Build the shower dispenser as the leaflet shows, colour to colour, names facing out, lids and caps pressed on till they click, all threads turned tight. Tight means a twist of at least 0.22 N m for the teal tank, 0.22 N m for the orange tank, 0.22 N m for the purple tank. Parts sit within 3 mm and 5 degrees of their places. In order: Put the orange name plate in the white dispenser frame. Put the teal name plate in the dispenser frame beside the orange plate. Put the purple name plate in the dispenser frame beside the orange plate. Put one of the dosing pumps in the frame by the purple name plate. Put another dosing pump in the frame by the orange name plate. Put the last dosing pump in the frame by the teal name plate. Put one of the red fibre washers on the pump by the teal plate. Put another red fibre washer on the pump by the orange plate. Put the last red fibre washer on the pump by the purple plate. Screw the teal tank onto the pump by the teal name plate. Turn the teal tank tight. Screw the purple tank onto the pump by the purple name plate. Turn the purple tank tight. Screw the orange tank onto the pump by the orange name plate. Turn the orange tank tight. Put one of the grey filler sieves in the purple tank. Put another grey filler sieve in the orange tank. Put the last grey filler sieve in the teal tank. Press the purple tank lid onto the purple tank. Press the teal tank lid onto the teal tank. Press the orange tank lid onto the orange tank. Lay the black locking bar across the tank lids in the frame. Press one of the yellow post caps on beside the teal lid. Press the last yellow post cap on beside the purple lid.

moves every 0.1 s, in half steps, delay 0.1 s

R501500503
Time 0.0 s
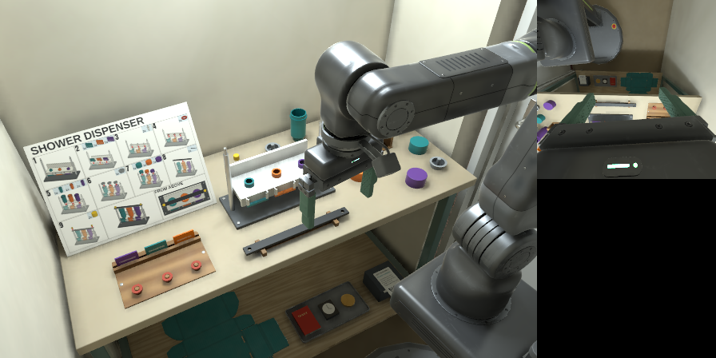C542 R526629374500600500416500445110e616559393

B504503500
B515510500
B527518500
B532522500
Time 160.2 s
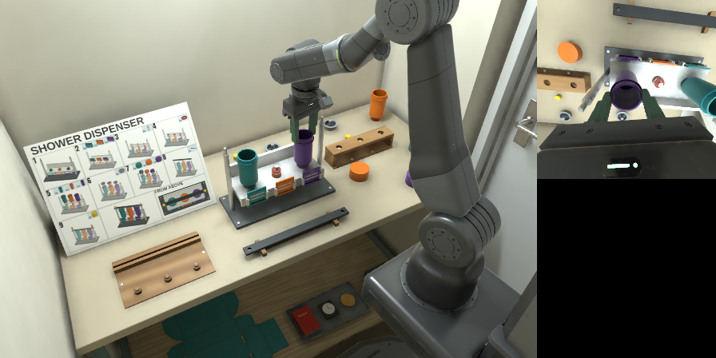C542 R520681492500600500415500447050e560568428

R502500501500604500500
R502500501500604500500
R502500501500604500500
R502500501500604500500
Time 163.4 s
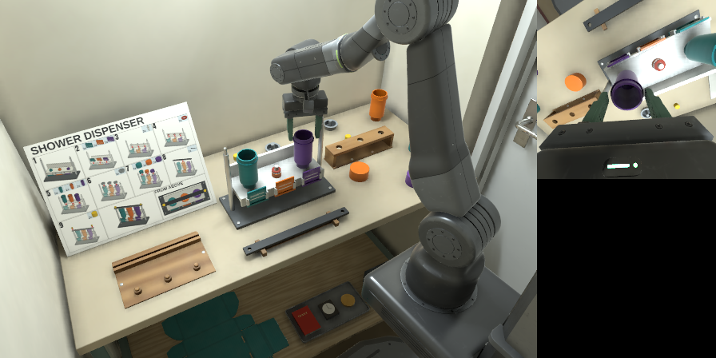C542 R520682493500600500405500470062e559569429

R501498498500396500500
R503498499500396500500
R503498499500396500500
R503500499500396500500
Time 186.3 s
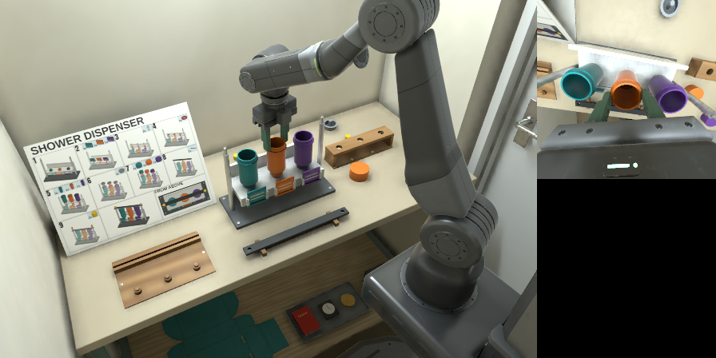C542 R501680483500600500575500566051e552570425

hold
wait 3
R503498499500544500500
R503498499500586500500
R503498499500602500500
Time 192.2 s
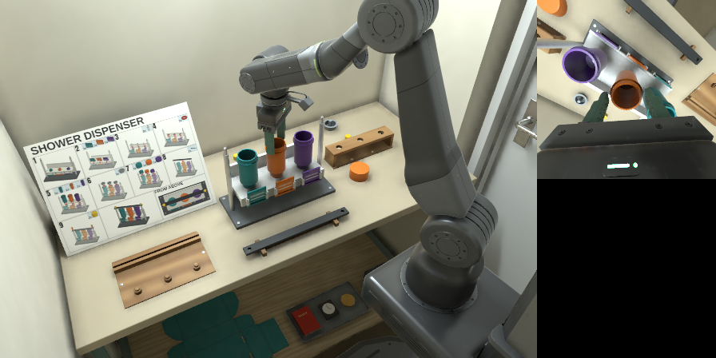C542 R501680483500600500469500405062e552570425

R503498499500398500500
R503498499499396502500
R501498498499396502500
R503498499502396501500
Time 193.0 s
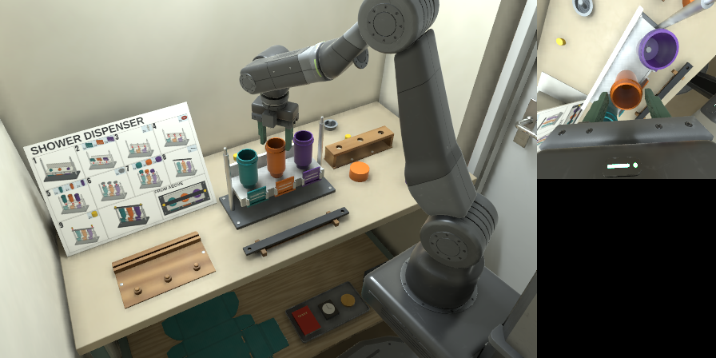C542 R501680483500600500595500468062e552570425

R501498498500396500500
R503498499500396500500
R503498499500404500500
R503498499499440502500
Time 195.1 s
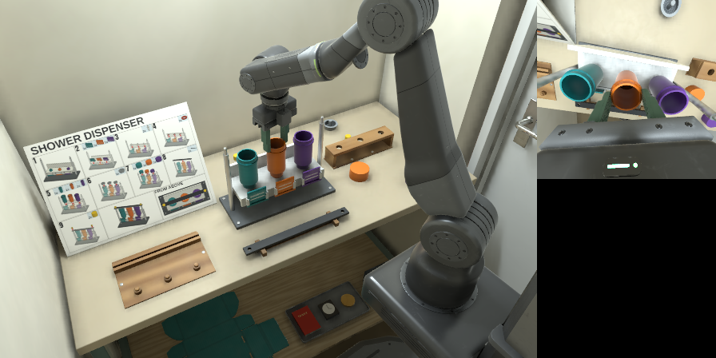C542 R501680483500600500575500566051e552570425

R503498499500602500500
R503498499500604500500
R503498497500604500500
R503498499500604500500
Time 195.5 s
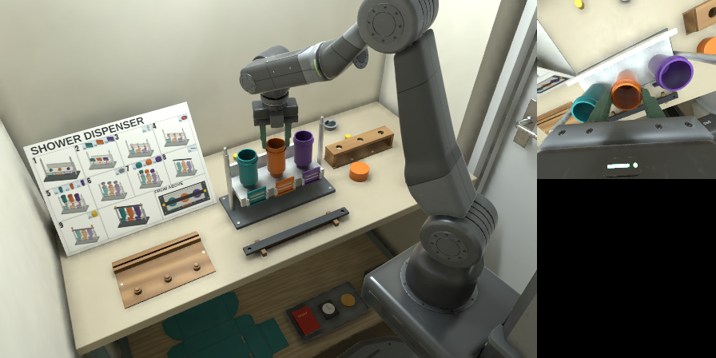C542 R501680483500600500600500502051e552570425

R503498499500604500500
R501498498500604500500
R501498498500604500500
R501498498500604500500
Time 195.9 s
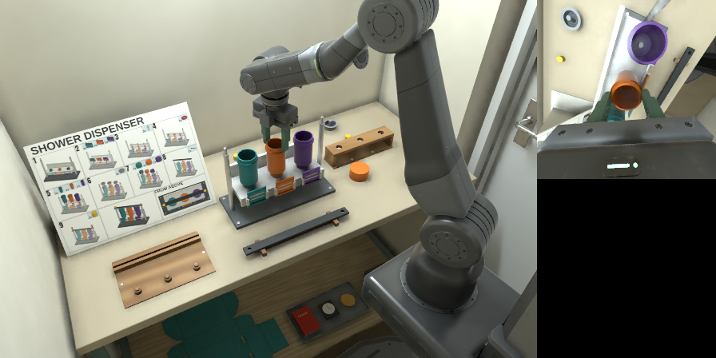C542 R501681483500600500572500431051e552570425

R501498498500604500500
R501498498500604500500
R501498498500604500500
R501498498500604500500
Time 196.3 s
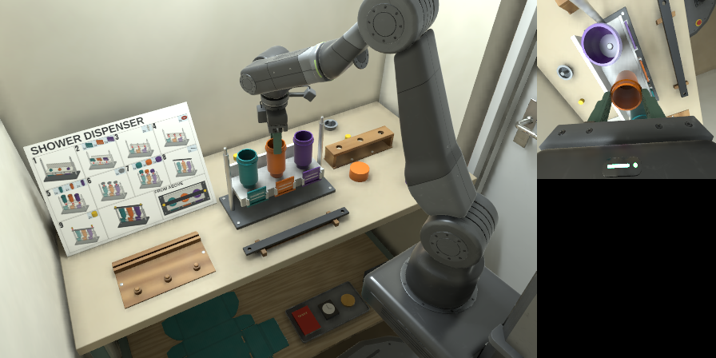C542 R501681483500600500503500400051e552570425

R501498498500604500500
R500498500500604500500
R500498500500604500500
R502498501500604500500
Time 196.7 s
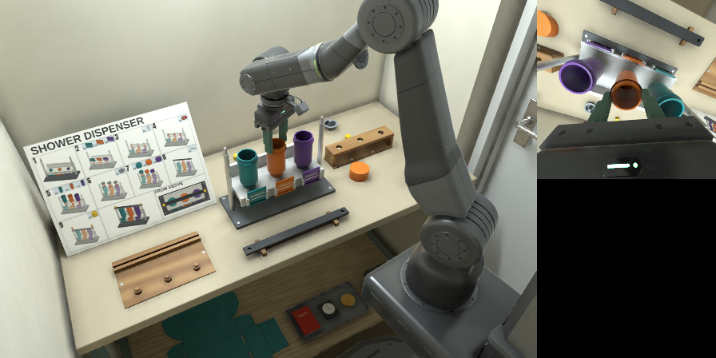C542 R501681483500600500425500434051e552570425

R502498501500604500500
R502498501500604500500
R502498501500604500500
R502498501500604500500
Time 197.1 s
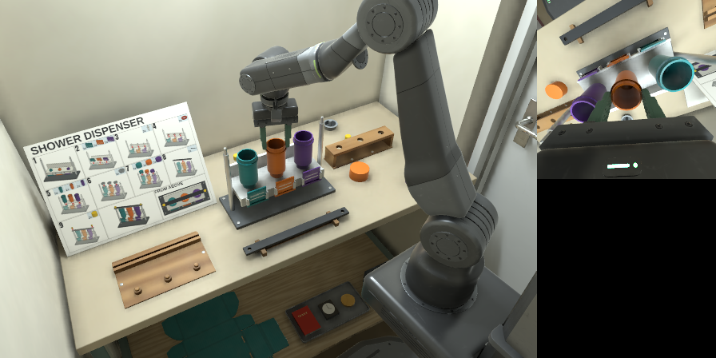C542 R501681483500600500400500496051e552570425

R502498501502604501500
R502498501502604501500
R502498501500604500500
R503498499500604500500
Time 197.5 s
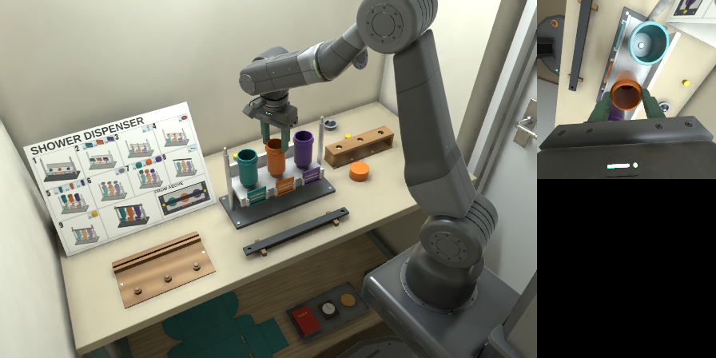C542 R501681483500600500433500575051e552570425

R503498499500604500500
R503498499500604500500
R503498499500604500500
R503498499500596500511
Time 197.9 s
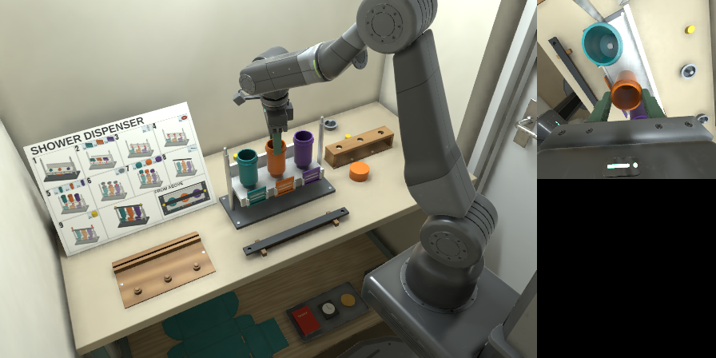C542 R501681483500600500505500600051e552570425

R503498499500560500500
R503498499500522500500
hold
hold
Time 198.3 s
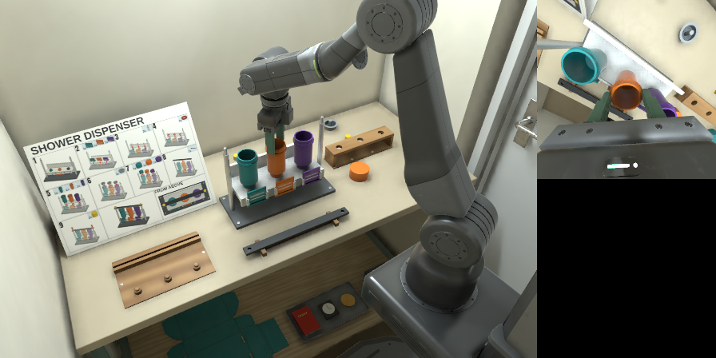C542 R501681483500600500541500591062e552570425

hold
R503498499500492500500
R503498499500456500500
R503500499500418500500
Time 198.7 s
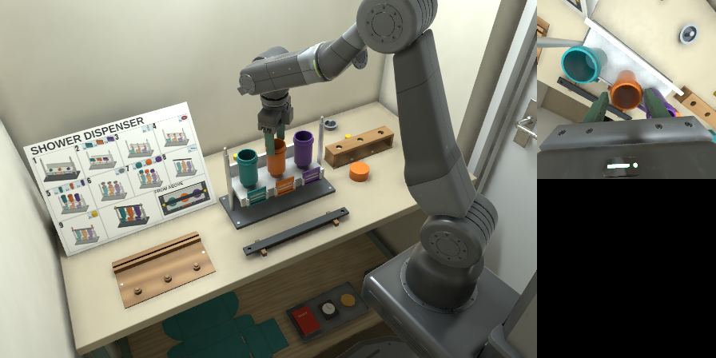C542 R501681483500600500528500596062e552570425

R503500499500400500500
R503498499500398500500
R503498499500396500500
R503498499500396500500
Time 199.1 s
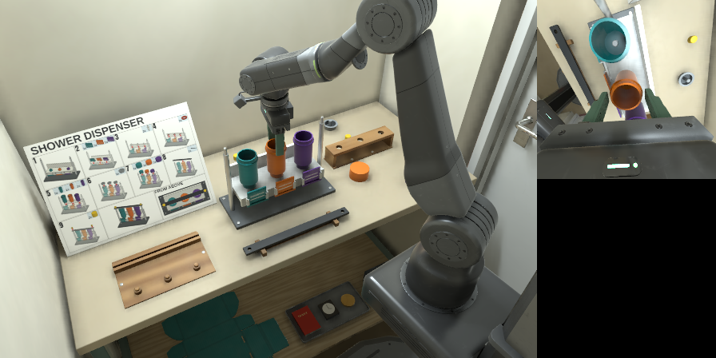C542 R501681483501600500463500593062e551570425

R503498499499396502500
R501498498499396502500
R503498499500396500500
R503498499500396500500
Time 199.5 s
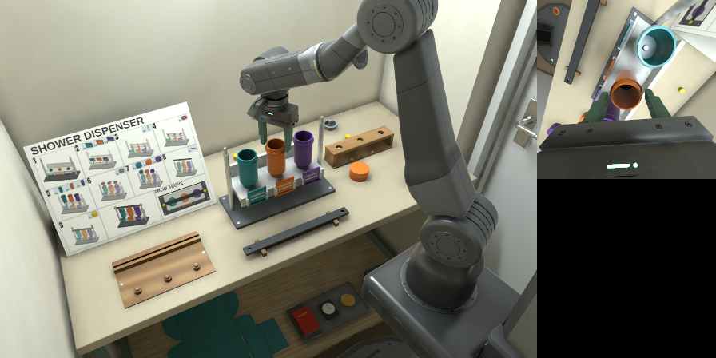C542 R501681483500600500405500531062e552570425

R503500499500396500500
R503500499500396500500
R501498498500396500500
R501498498500396500500
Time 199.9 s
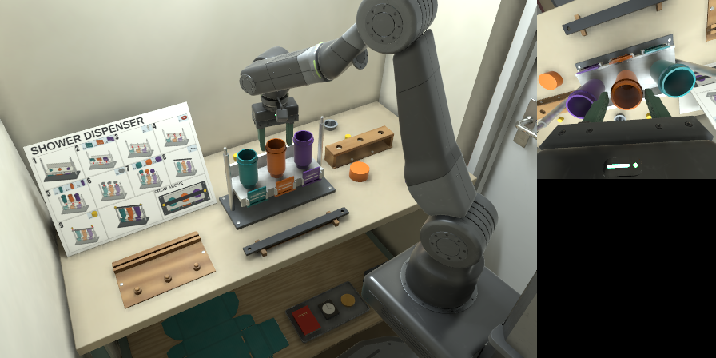C542 R501681483500600500407500463062e552570425

R503498499500396500500
R503498499500396500500
R503498499500396500500
R503498499500396500500
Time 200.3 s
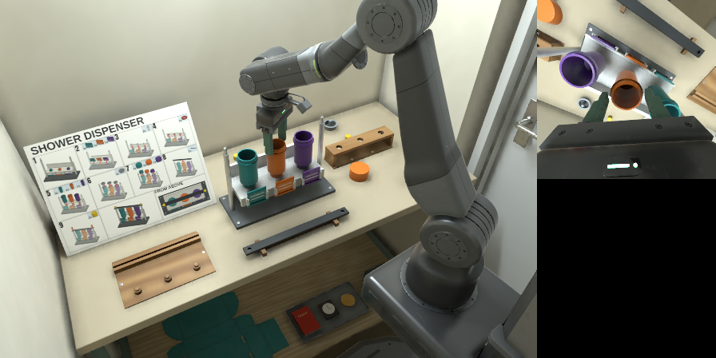C542 R501681483500600500460500408062e552570425

R503498499500398500500
R503498499499398502500
R503498499499396502500
R503498499502396501500
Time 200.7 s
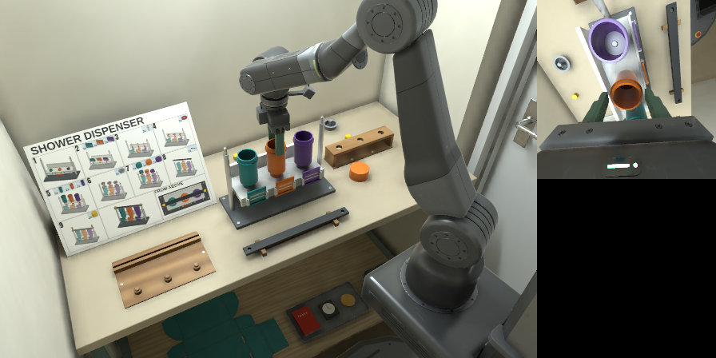C542 R501681483500600499544499410062e552570426

R501500498502396501500
R501500498500396500500
R503498499500396500500
R503498499500396500500
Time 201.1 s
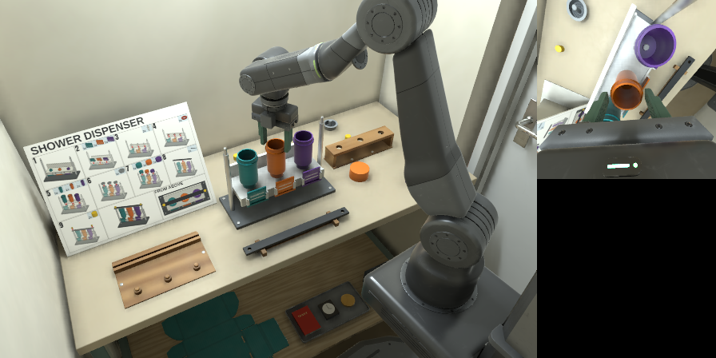C542 R501681483500600500595500468062e552570425

R503498499500396500500
R503498499500396500500
R503498499500396500500
R503498499500404500500
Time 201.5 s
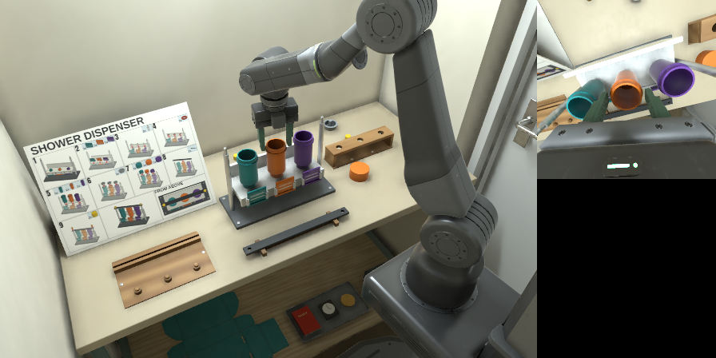C542 R501681483501600500590500544062e551570425

R503500499499440502500
R503498499499478502500
R503498499
R501498498500500500460
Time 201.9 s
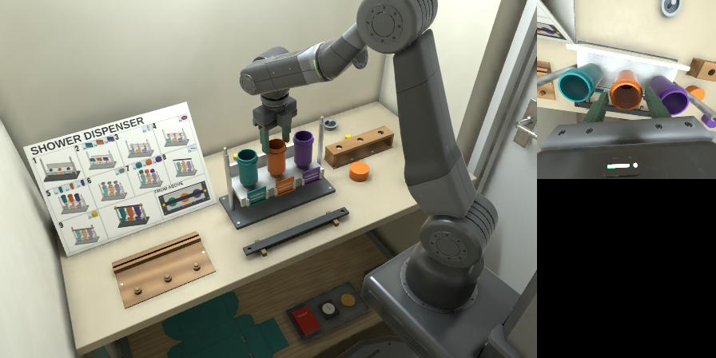C542 R501681483500600500575500567062e552570425

R501500498500500500460
R503498499502500501460
R503498499
R503498499500502500500
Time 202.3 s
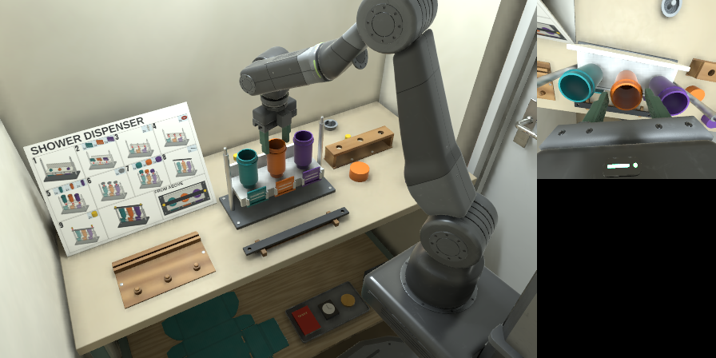C542 R501681483500600500575500567054e552570425

R503500499500502500490
R503500499500500500490
R503500499500500500490
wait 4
R503500499500544500500
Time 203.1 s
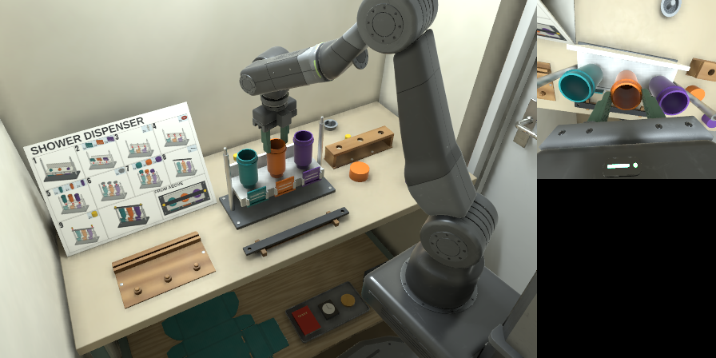C542 R501681483500600500575500566051e552570425

R503500499500586500500
R503500499500602500500
R503500499500604500500
R503500499500604500500
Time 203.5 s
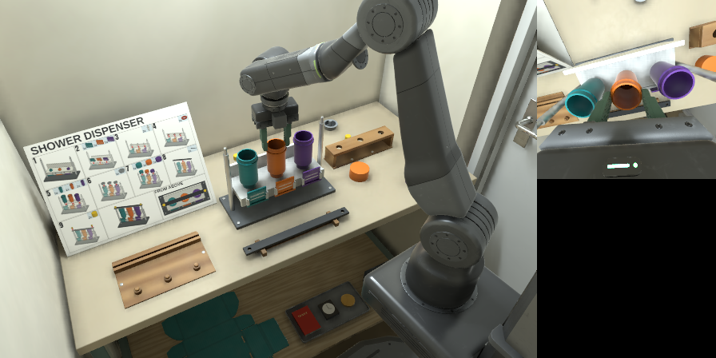C542 R501681483500600500599500512051e552570425

R503500499500604500500
R503500499500604500500
R503500499500604500500
R503500499500604500500
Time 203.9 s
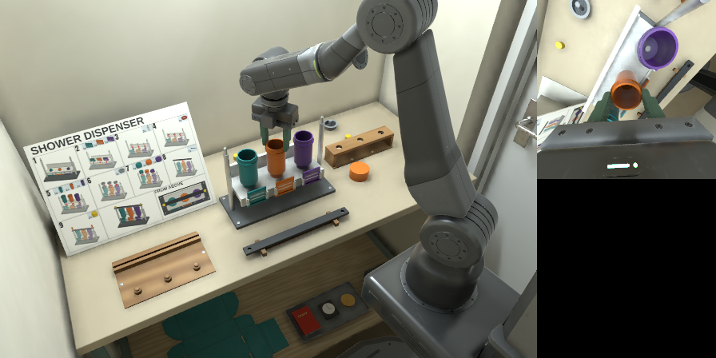C542 R501681483500600500584500446051e552570425

R503500499500604500500
R503500499500604500500
R503500499500604500500
R503500499500604500500
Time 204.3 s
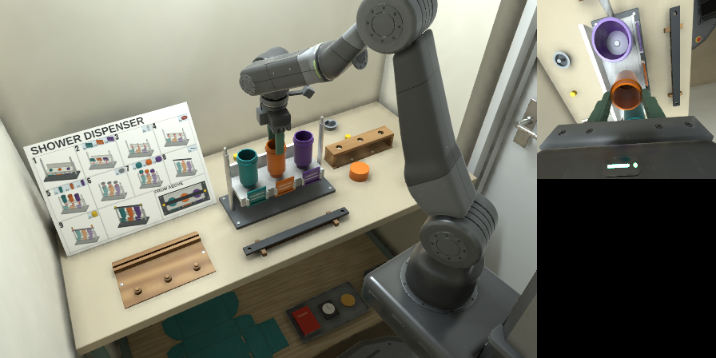C542 R501681483500600500522500402051e552570425

R503500499500604500500
R503500499500604500500
R503500499500604500500
R503500499500604500500
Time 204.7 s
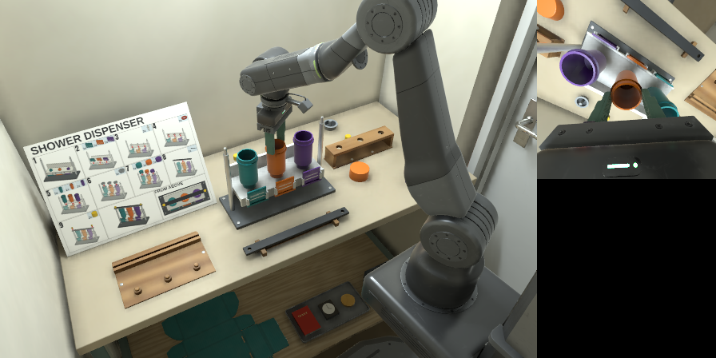C542 R501681483500600500439500421051e552570425

R503500499500604500500
R503500499500604500500
R503500499500604500500
R503500499500604500500
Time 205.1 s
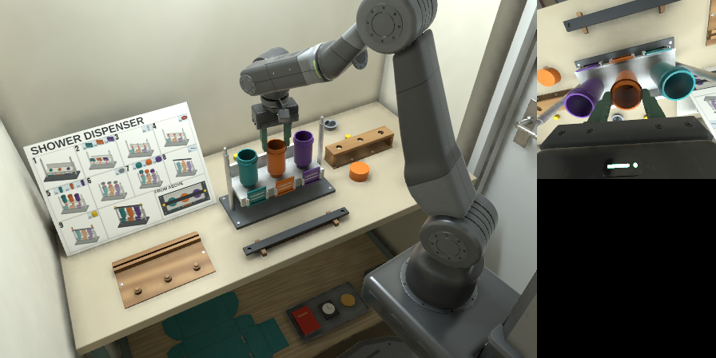C542 R501681483500600500403500477051e552570425

R503500499500604500500
R503500499500604500500
R503500499500604500500
R503500499500604500500
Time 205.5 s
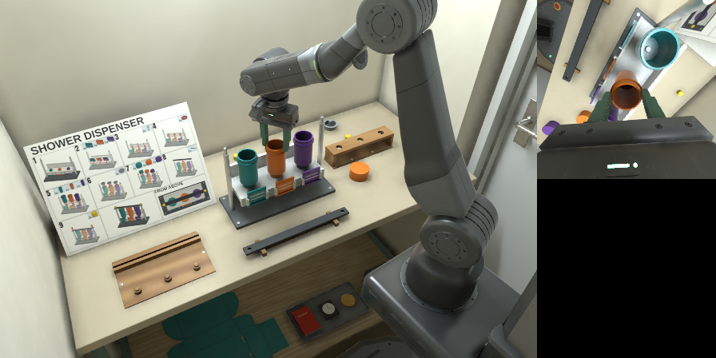C542 R501681483500600500415500552051e552570425

R503500499500604500500
R503500499500604500500
R503500499500604500500
R503500499500604500500
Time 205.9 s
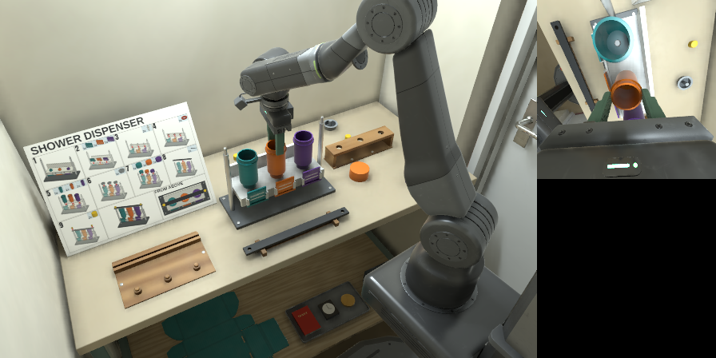C542 R501682483500600500486500599051e551570425

R503500499500596500511
R503500499500560500500
R503500499500522500500
hold
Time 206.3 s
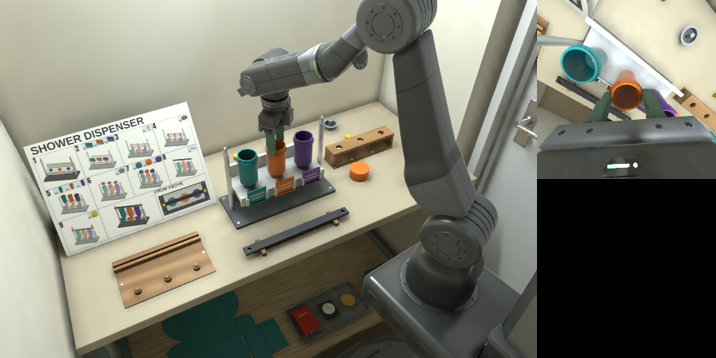C542 R501682483500600500539500592062e551571425

R503498499500494500500
R503498499500458500500
R503498499500422500500
R501498498500406500500
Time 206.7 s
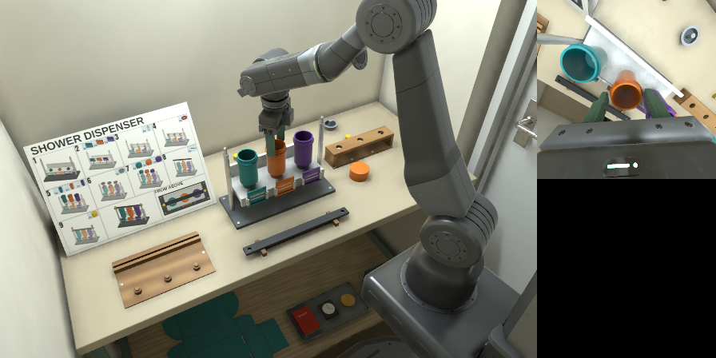C542 R501682483500600500529500596062e551571426

R501498498500402500500
R503498499500402500500
R503498499500402500500
R503498499500402500500
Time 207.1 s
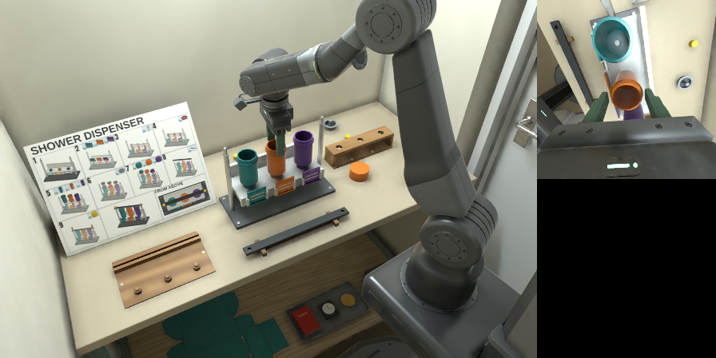C542 R501682483500600500459500591062e551571425

R503498499500402500500
R503498499500402500500
R503500499500408500500
R503500499500444500500
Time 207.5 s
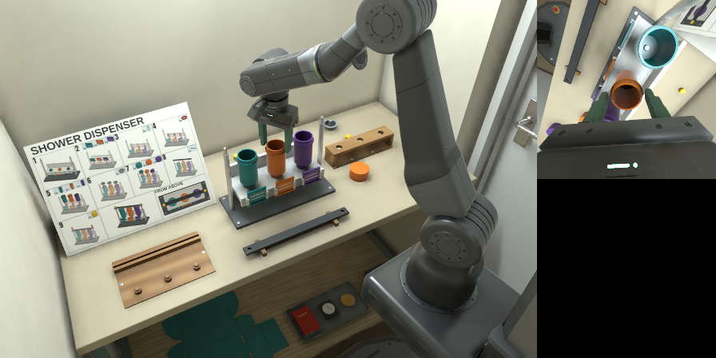C542 R501682483500600500408500540062e551571425

R503498499500480500500
hold
R501498498500500500460
R501498498500502500460
